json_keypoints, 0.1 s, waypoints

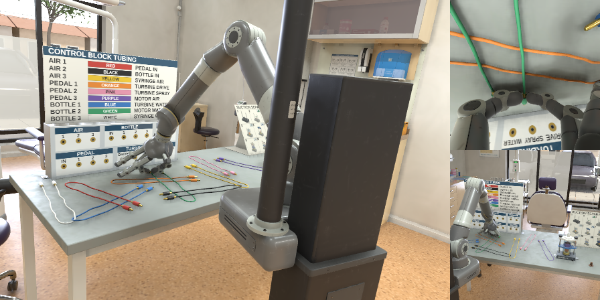R 673 237 856, 41 15 -90, -12 99 11, 5, tips 0 -16 158, 30 126 156, 0 12 160, -30 126 156. Base. Camera -573 540 1283, 87 -44 -24, -43 -90 10
{"arm": {"points": [623.7, 219.4, 963.8, 674.1, 225.0, 854.3, 671.0, 249.7, 857.0], "thumb": [0.0, -16.0, 157.8], "index": [30.3, 125.9, 155.8], "middle": [0.0, 12.4, 160.3], "ring": [-30.3, 125.7, 155.6]}, "base": [0.0, 0.0, 0.000]}

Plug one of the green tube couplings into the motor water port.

{"arm": {"points": [631.4, 200.9, 1019.1, 681.5, 210.0, 910.0, 678.7, 229.7, 912.2], "thumb": [0.0, -1.4, 147.7], "index": [30.3, 125.9, 155.9], "middle": [0.0, -12.5, 142.8], "ring": [-30.3, 125.3, 156.2]}, "base": [-0.6, 0.0, 0.000]}
